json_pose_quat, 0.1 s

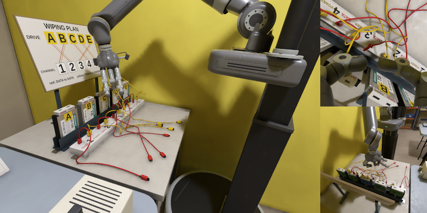R 578 252 214, -11 -15 -98, -78 62 -1, 14, tips 0 -21 156, 30 119 162, 0 16 157, -30 119 162. Base. Camera -53 755 454, 52 -76 -39, -80 -59 8
{"arm": {"position": [0.578, 0.252, 0.214], "rotation": [0.083, 0.431, -0.897, 0.045], "gripper": 0.014, "thumb": [0.000, -0.021, 0.156], "index": [0.030, 0.119, 0.162], "middle": [0.000, 0.016, 0.157], "ring": [-0.030, 0.119, 0.162]}, "base": [0.000, 0.000, 0.000]}

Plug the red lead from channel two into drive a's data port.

{"arm": {"position": [0.527, 0.258, 0.191], "rotation": [0.069, 0.556, -0.827, 0.044], "thumb": [0.000, -0.023, 0.157], "index": [0.030, 0.122, 0.159], "middle": [0.000, 0.018, 0.159], "ring": [-0.030, 0.122, 0.159]}}
